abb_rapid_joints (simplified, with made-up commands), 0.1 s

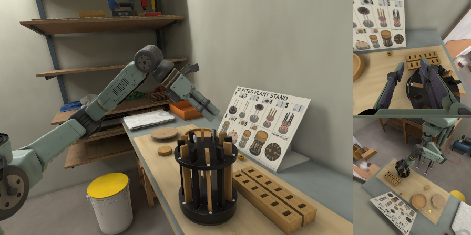R joints -69 91 54 107 94 83 -33, 787 106 1083, 66 -20 -73, -13 -98 15, 38. Torso joints 613. Base. Camera 532 -452 1272, 24 92 -31, 95 -28 -9
MoveAbsJ [-69.1,90.7,54.5,106.6,94.4,83.3,-33.4], v10, fine, tool0;
g_MoveTo 38.1;
Set_torso [613.4];
Set_base [0.0,0.0,0.0];

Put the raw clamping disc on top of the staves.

MoveAbsJ [-73.1,88.2,52.2,104.5,94.9,82.0,-34.3], v400, fine, tool0;
Set_torso [609.8];
Set_base [0.0,-0.1,0.0];
